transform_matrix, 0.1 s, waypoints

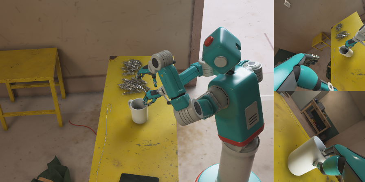R 398 197 599, 22 28 -94, 58 74 35, 0, tips 8 28 81, 15 34 83, 5 37 83, -6 26 38, -14 26 34. L 259 318 897, 0 0 -100, -100 0 0, 63, tips 10 8 81, 14 -69 82, 3 -70 83, -8 -70 80, -19 -69 68. Camera -598 1127 1857, 57 -50 -65, -67 -74 -2
right matrix: -0.787 0.577 0.218 0.398 0.617 0.736 0.277 0.197 0.000 0.353 -0.936 0.599; gripper: 0.000; thumb: 0.008 0.028 0.081; index: 0.015 0.034 0.083; middle: 0.005 0.037 0.083; ring: -0.006 0.026 0.038; little: -0.014 0.026 0.034
left matrix: 0.000 -1.000 -0.002 0.259 -1.000 0.000 -0.002 0.318 0.002 0.002 -1.000 0.897; gripper: 0.063; thumb: 0.010 0.008 0.081; index: 0.014 -0.069 0.082; middle: 0.003 -0.070 0.083; ring: -0.008 -0.070 0.080; little: -0.019 -0.069 0.068

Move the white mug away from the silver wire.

right matrix: -0.787 0.576 0.221 0.398 0.616 0.736 0.279 0.190 -0.002 0.356 -0.934 0.614; thumb: 0.015 0.057 0.060; index: 0.012 0.018 0.074; middle: 0.003 0.021 0.072
left matrix: 0.000 -1.000 -0.002 0.259 -1.000 0.000 -0.002 0.318 0.002 0.002 -1.000 0.898
